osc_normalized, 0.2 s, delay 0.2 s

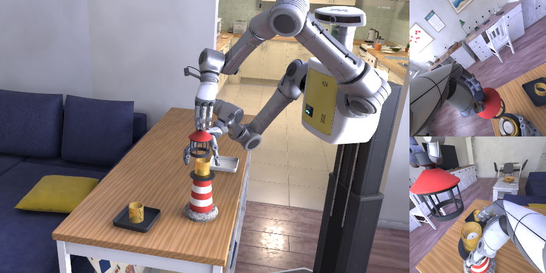R 573 -15 217, 18 62 -77, 96 -29 -1, 99, tips 9 -7 134, 25 108 136, 7 108 136, -12 109 131. L 601 46 386, 0 0 -100, -35 -94 0, 23, tips 15 -30 134, 25 -70 135, 6 -69 135, -11 -65 131. Base. Camera 935 1278 829, -25 -90 -36, -97 26 4

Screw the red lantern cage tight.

[-0.028, -0.087, -0.194, 0.183, -0.053, 0.009, -0.91, 0.000, 0.000, 0.000, 0.000, 0.000, 0.000, 0.000, 0.000, 0.000, 0.000, 0.000, 0.000, -0.036, -0.067, -0.108, 0.000, 0.000, 0.000, 0.84, 0.000, 0.000, 0.000, 0.000, 0.000, 0.000, 0.000, 0.000, 0.000, 0.000, 0.000, 0.000, 0.000, 0.000, 0.000]
